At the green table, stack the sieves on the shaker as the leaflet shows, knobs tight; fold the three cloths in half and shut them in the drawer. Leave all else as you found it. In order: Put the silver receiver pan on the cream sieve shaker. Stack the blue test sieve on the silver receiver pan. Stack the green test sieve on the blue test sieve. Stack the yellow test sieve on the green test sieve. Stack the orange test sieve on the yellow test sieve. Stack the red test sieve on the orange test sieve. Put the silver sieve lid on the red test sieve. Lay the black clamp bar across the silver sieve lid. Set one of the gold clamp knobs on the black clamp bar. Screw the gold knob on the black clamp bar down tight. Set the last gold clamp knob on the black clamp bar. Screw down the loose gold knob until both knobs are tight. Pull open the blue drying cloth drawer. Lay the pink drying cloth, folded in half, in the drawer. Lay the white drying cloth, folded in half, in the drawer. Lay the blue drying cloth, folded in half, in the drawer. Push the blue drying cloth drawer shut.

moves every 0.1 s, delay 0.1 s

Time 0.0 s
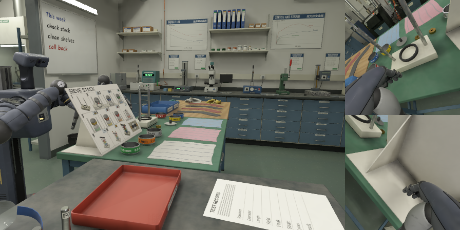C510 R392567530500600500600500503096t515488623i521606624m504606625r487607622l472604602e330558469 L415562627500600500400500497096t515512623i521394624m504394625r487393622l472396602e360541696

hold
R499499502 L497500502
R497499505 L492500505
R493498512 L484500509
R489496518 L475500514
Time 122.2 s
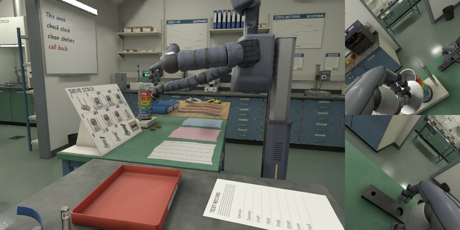C510 R451578675500600500402500519050t515514624i524579625m506580625r490540566l478539560e552510670 L472515608497600505596504473000t516459623i527441626m506451623r490457556l478459551e497489520

L475503507
L479504505
L484504504e500496504
L487503503e500496504
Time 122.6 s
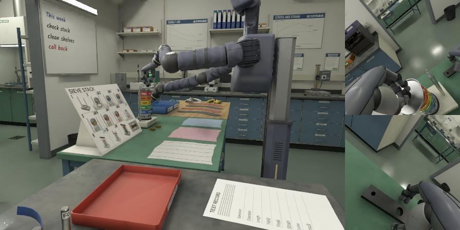C510 R451578675500600500402500519050t515514624i524579625m506580625r490540566l478539560e552510670 L461517611497600505596504473000t516459623i527441626m506451623r490457556l478459551e498489524

L491502502
L495501501
hold
hold
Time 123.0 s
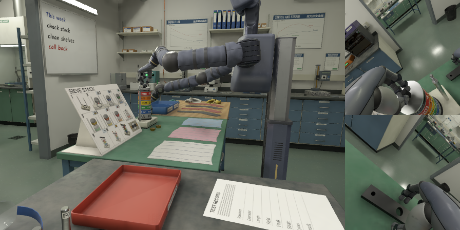C510 R451578675500600500402500519050t515514624i524579625m506580625r490540566l478539560e552510670 L457519612497600505596504473000t516459623i527441626m506451623r490457556l478459551e498488525

hold
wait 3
L501500500
L501500500501500501500
L501500500501500502500
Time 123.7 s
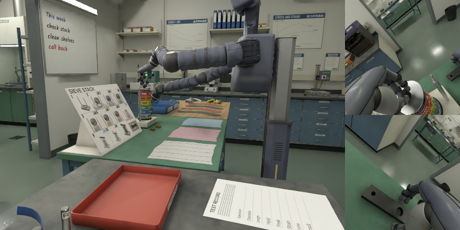C510 R451578675500600500402500519050t515514624i524579625m506580625r490540566l478539560e552510670 L457519613497600505596504473000t516459623i527441626m506451623r490457556l478459551e498488525

L501500499500500502500
L501500499500500502500
L501500499500500503500t506475487m500501500
L501500499
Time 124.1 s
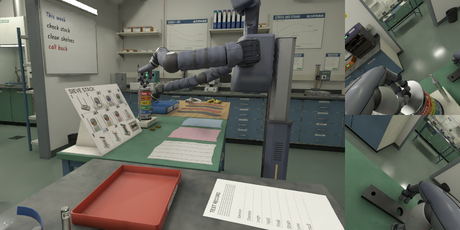C510 R451578675500600500402500519050t515514624i524579625m506580625r490540566l478539560e552510670 L457519612493600506596508473000t516459623i527441626m506451623r490457556l478459551e498489524

L502500499500500502500
L502501499500500503500i491530485
hold
L501501500500500502500i492529486
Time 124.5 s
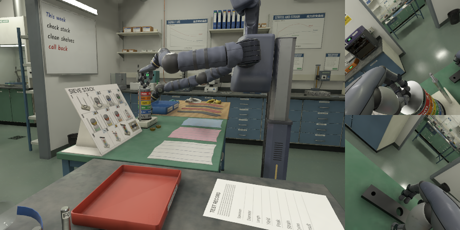C510 R451578675500600500402500519050t515514624i524579625m506580625r490540566l478539560e552510670 L457519612490599506596512473000t517460623i526440627m505452623r490457556l478459551e498489523

L500502500
L500504500
L500505499t503475488i494530486m501497502
L501505499
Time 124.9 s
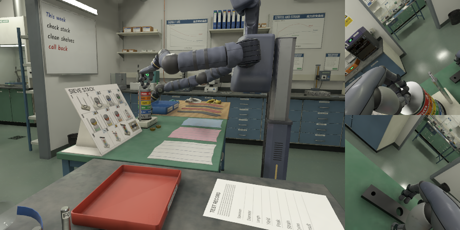C510 R451578675500600500402500519050t515514624i524579625m506580625r490540566l478539560e552510670 L457521612488599506596513473000t519460623i524438627m505454622r490457556l478459551e498490523

L501503500
L500502500t501475488i493532484m501496502
hold
hold
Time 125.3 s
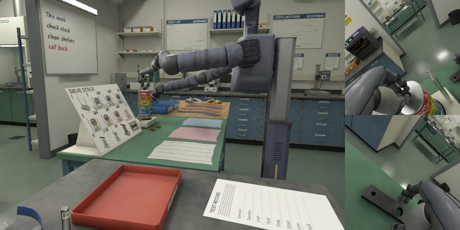C510 R451578675500600500402500519050t515514624i524579625m506580625r490540566l478539560e552510670 L457522612488599506596513473000t519460623i525439627m506454622r490457556l478459551e498491523

Rt500503500i500498500m500498500 L500501500t500479491i494527488
Rt500512500i500489500m500489500 Lt500491497i497512497m500499501
Rt500512500i500488500m500488500 Lt500501500i501500500m500499500
Rt500511500i500488500m500488500 L500501500t500502500i501499500m500498500
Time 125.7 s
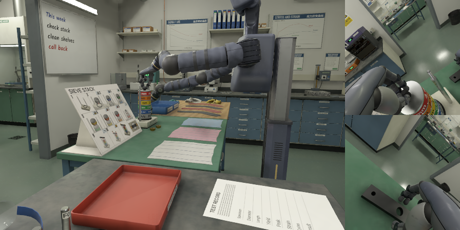C510 R451578675500600500402500519037t515521624i524573625m506573625r490540566l478539560e552510670 L457522612488599506595513473000t519460623i525438628m505454622r490457556l478459551e498491523

Rt500508500i500495500m500495500 Lt500503499i500497499m500496500
Rt500502499i500498499m500499499 Lt500504500i499497499m500495501
Rt501516495i499492497m500493496r500500498l501500498 Lt498511501i500492499m500482503r500500503l500500502
Rt503528489i498486495m499487494r500500497l501500497 Lt497519501i500486497m501474502r500501504l500501503
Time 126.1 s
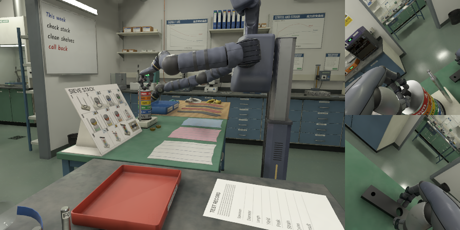C510 R451577675500600500402500519028t515525625i524568625m506568625r490540566l478539560e552510670 L457523612488599506596513473008t519464623i526434627m505450622r490457556l478459551e498491523

Rt504533487i498483495m499484494r500500497 Li498488498m501468501r500502507l501502506
Rt504531488r500500497l501500497 Lt498511500i498494499m501483500
Rt503525491r500500497 Li498500501m500496501r500500503l500500503
Rt503527489r500500497l501500498 Lr500500502l500500502
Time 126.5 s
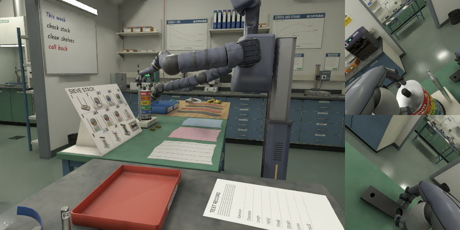C510 R451577675500600500402500519019t515530623i524564625m506565624r490540562l479539556e552510670 L457522612488599506596513473047t516482624i524421625m506419624r490459563l479461557e498491523

Rt503528489r500500497l500500498 Lm500503501r500500502
Rt503526490i498488496m500489496l500500498 Lt499500501i500501500
Rt503524491i498489497m500490497r500501497l500500498 Lm500501500r500500502l501500501
Rt503523492l500501498
Rt502522492i498490497m499491497
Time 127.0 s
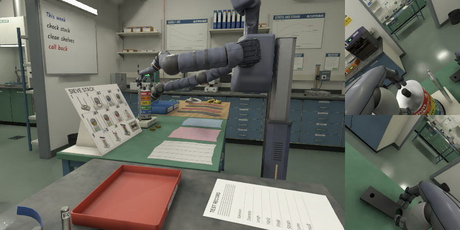C510 R450577675500600500402500519019t515530623i524564625m506564624r490540559l479539553e552510670 L457522612488599506596513473046t515484625i524423626m506423625r490459565l478461559e498491523

R500500500t502521493r499501498
Rl500501499
hold
Rt503524492i499487497m500488496r500502499l500501499
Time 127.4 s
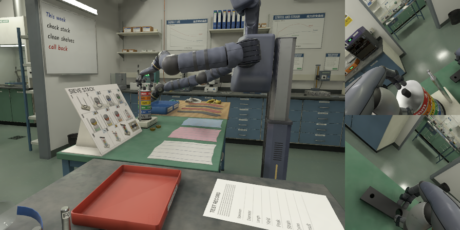C510 R450577675500600500402500519019t515530624i523564625m506564624r490541557l479540552e552509670 L457522612488599506596513473045t515483625i524423626m506423625r490459566l479461559e498491523

Rt503523492i499488497r500501500
Rt501511497i499495499m500495499
Rt500500499i499501500m499501500r500499500
Rt500499500i499502500m499502500l500499501
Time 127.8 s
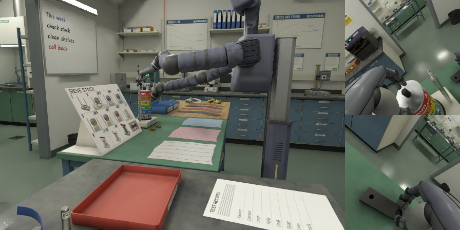C510 R450577675500600500402500519019t514529624i524563625m506564625r490542556l478541551e552509670 L457522612488599506596513473045t515483625i524423626m506423625r490459566l479461559e498491523

Rt500497500i500503500m500503500
Rt500496500i500504499m500504499
Rt500488501i500509500m500509500r500499502l501500502
Rt501483500i500510500m500510500r500499504
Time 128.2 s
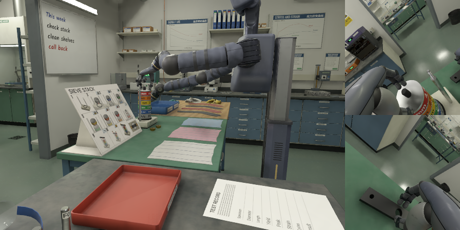C510 R450577675500600500402500519023t514529623i523567625m506567625r490542556l478540552e552509670 L457522612488599506596513473045t515483625i524423626m506423625r490459566l479461559e498491523

Rt501484500i501508500l501499505
Rt501494500m501504500r500499506l500499503
Rt500501500
Ri500501500r500500504l500500502
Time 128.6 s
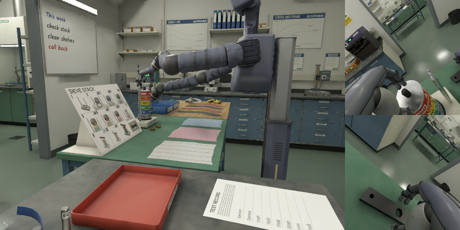C510 R451577675500600500402500519050t515512624i524577625m506577625r490540561l479539556e552510670 L457522612488599506596513473045t515483625i524423626m506423625r490459566l479461559e498491523

Rr500500502
Rr500500502
Rr500500501l500500502
hold
R500502500l501500501
R501504500l501500501
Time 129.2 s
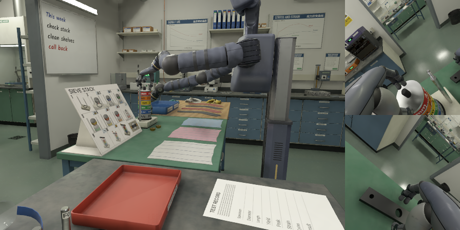C510 R450577675500600500402500519048t515515624i524578625m507578625r490540566l478539559e552510670 L457522612488599506596513473045t515483625i524423626m506423625r490459566l479461559e498491523

R501506499
R501506499
R501505499
R501504500t500501501
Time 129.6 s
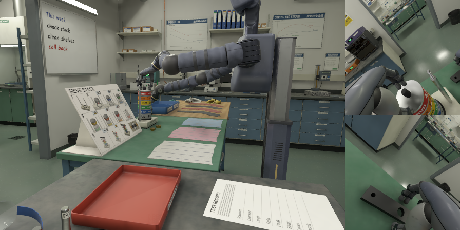C510 R451579675500600500402500519048t515515624i524578625m507578625r490540566l479539560e552510669 L457522612488599506596513473045t515483625i524423626m506423625r490459566l479461559e498491523

R501505500500501500500i500501501m500501501
R501504500
R501504501500500500500
hold
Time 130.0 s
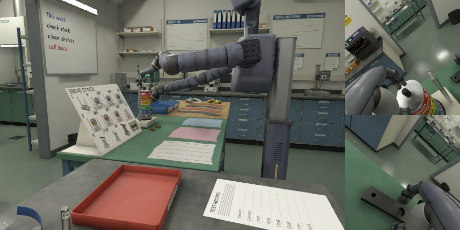C510 R451579675500600500402500519048t515516624i524579626m507579625r490540566l479539560e552511669 L457522612488599506596513473045t515483625i524423626m506423625r490459566l479461559e498491523

hold
Ri500500499
hold
R500503501
Rm499500500
Rt501500500
R501503500
hold
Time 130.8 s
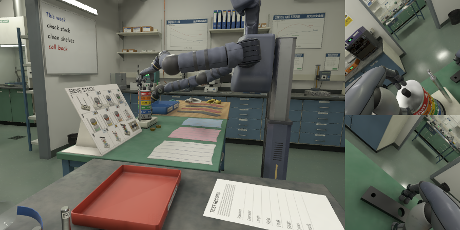C510 R451579675500600500402500519048t515515625i524578625m506578625r490540566l479539560e552510670 L457522612488599506596513473045t515483625i524423626m506423625r490459566l479461559e498491523

Rt501501500m500499500
Rt500509500i500491501m501490500
Rt500512500i500489501m501488500
Rt500512500i500489500m500489500
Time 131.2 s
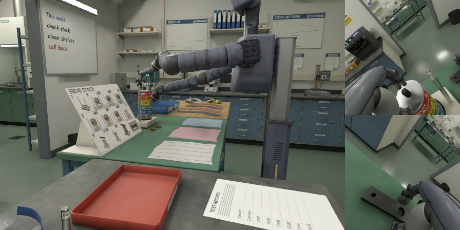C510 R451579675500600500402500519046t515516625i524577625m506577626r490540566l479539560e552510670 L457522612488599506596513473045t515483625i524423626m506423625r490459566l479461559e498491523

Rt501512498i500496499m500496499l500500499
Rt502523493i499493497m499492496r500500498l500500497
R499503501t503534488i498488496m499487494r500500497
Rt502527491i498489497m499489495r500500497l501500497
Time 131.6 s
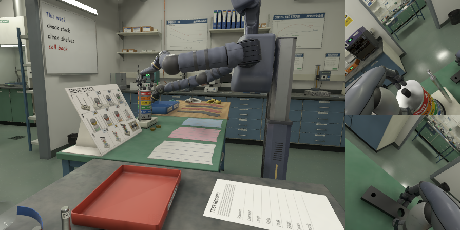C510 R451579675500600500402500519028t515524624i524567625m506567625r490540565l479539559e552510670 L457522612488599506595513473045t515483625i524423626m506423625r490459566l479461559e498491523

Rt503528490i498487496m500487494r500500497l501501498
Ri499487496r500500497l501501498
Rt502529490i499485496m500485495r500500497l500500498
Rt502528491m499486495r500500497l500500498
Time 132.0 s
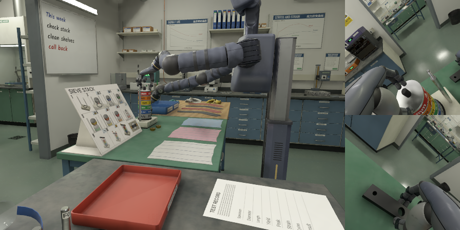C510 R451579675500600500402500519026t515526624i523567625m506567624r490540561l479540555e552511670 L457522612488599506596513473045t515483625i524423626m506423625r490459566l479461559e498491523

hold
Rt501525492i499488496m499488495r500501497l500501498
R500503500t501523493i499490497m500489496
Rt501521495m500490497l500501498
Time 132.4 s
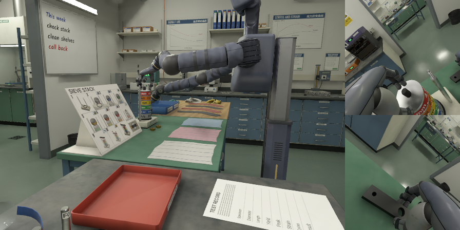C510 R451579675500600500402500519026t515525624i524566625m506566625r490540558l479541553e552511670 L457522612488599506596513473045t515483625i524423626m506423625r490459566l479461559e498491523

Rt501519495i499491498m500491497r499501499
Ri499492498l500501499
Rt501518496r500502499
Rt501517496m499491497
Rr500502499
hold
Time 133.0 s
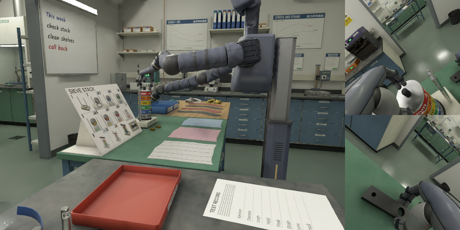C510 R451579675500600500402500519027t515525624i524566625m506567625r490542556l478542551e552511670 L457522612488599506596513473045t515483625i524423626m506423625r490459566l479461559e498491523

Rt502526492i498488496m500487495 L500499500
Rt502529491i498487496m500486495 L500496500
Rt502530490i498485496m500485494 L499489500
R500503501m499485494 L499483501
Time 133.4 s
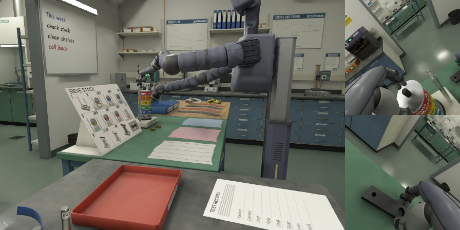C510 R451579675500600500402500519026t515525624i523566625m507566625r490543556l478542551e552511670 L457522612488599506596513473045t515483625i524423626m506423625r490459566l479461559e498491523

L503480498
Rt502529490i498486495m499486494 L508480494499500499500
R500502501t502528491i498487496m499487495 L514485488499499497500
R500501501t502526492i499488496 L522493481498499496500
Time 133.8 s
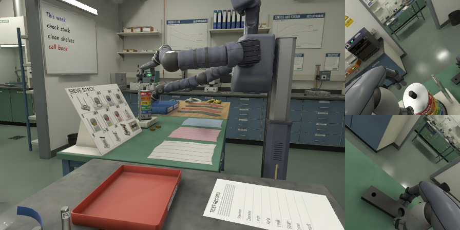C510 R451579675500600500402500519026t515525624i523566625m506566625r490543556l478542551e552510670 L459513611489599506596512473045t515483625i524423626m506423625r490459566l479461559e497487522

R500497501m499488495 L527499477497500495500e498501482
R501493501t502525493i499489497m500488496 L529501475497500495500e498500480
R500488500t502524493 L527503475498500495500
R500485499m500489496 L524507476498500495500
